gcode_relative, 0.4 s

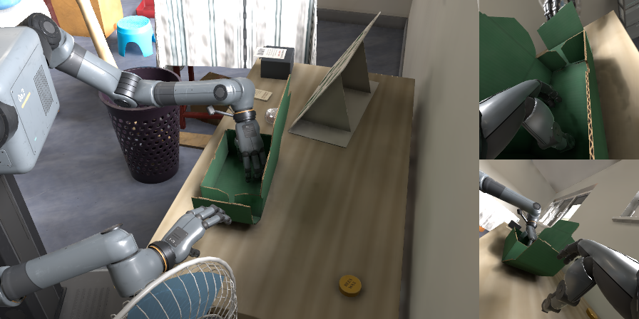R 507 -241 103, 47 48 -74, 52 53 67, 83, tips 17 -3 124, 28 96 125, 6 97 125, -17 97 121. L 616 75 18, 1 -1 -100, -27 96 -1, 71, tips 17 -2 123, 27 -89 125, 6 -89 124, -16 -90 121. Base. Camera 565 -964 926, 2 76 -64, 100 -4 -2

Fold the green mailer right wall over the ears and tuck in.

T1 G91 G1 X16.3 Y30.2 Z-14.0 A2.8 B-2.2 C5.4 S83.7
T2 G91 G1 X0.0 Y0.0 Z0.0 A0.0 B0.0 C0.0 S69.4
